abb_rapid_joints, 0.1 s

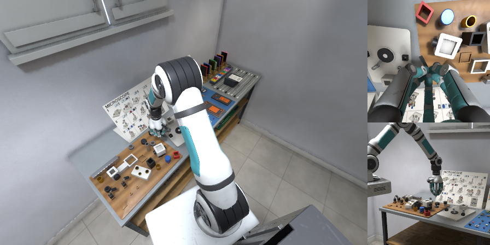R joints 0 37 104 0 39 -53, 588 6 141, -1 0 -100, 59 80 0, 9, tips 0 -12 146, 12 -4 146, 7 10 146, -7 10 146, -12 -4 146. Torso joints 721. Base. Camera 11 150 904, 58 -31 -75, -48 -88 0
MoveAbsJ [-0.5,37.5,103.8,0.4,39.1,-53.3], vmax, fine, tool0;
g_MoveTo 8.6;
Set_thumb [0.0,-12.4,145.9];
Set_index [11.7,-4.0,146.0];
Set_middle [7.3,9.9,146.3];
Set_ring [-7.3,9.8,146.0];
Set_little [-11.7,-3.7,146.2];
Set_torso [720.7];
Set_base [0.0,0.0,0.0];

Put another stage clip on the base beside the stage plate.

MoveAbsJ [3.4,42.1,96.8,-0.1,41.2,-59.8], vmax, fine, tool0;
g_MoveTo 0.0;
Set_thumb [0.0,-2.7,140.6];
Set_index [-1.5,0.0,137.7];
Set_middle [-2.2,-2.8,136.5];
Set_ring [1.8,-2.8,136.8];
Set_little [3.2,2.1,136.4];
Set_base [-0.2,0.2,0.0];
